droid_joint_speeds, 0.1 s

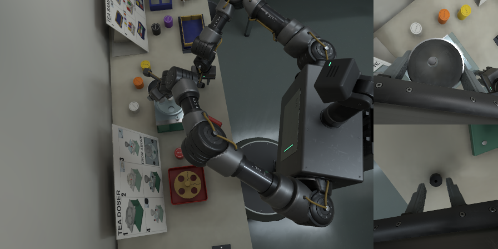R joints 98 38 -124 111 -61 -4 -119, 469 -289 845, 0 0 -100, 99 16 0, 40. L joints 113 -11 -114 69 -53 11 -37, 630 -117 1050, 37 -25 -90, -56 -83 0, 89. Torso joints 734. Camera 410 365 2114, 7 -32 -95, -98 -18 -2

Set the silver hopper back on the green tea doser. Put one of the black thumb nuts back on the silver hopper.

[0.00, -0.01, 0.00, -0.01, 0.00, 0.00, 0.00, 0.63, -0.06, 0.01, -0.02, 0.01, 0.03, -0.05, -0.01, 0.33, 0.000]
